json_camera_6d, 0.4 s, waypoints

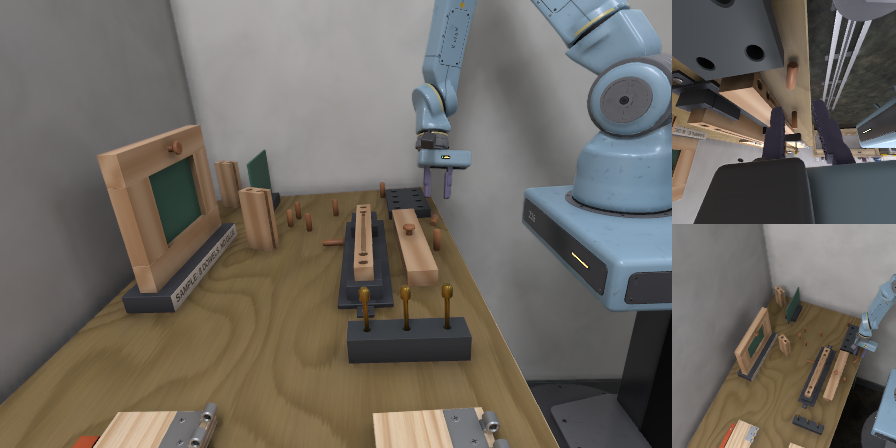R 198 -68 825, -6 100 -5, 99 5 -9, 29. Base. Camera 328, -9 -92 -37
{"arm": {"position": [0.198, -0.068, 0.825], "rotation": [0.087, 0.052, 0.995, 0.995, 0.052, -0.090], "gripper": 0.029}, "base": [0.000, 0.000, 0.000]}

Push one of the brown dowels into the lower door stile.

{"arm": {"position": [0.203, -0.059, 0.846], "rotation": [0.312, 0.206, 0.928, 0.944, 0.042, -0.326], "gripper": 0.029}, "base": [0.000, 0.000, 0.000]}
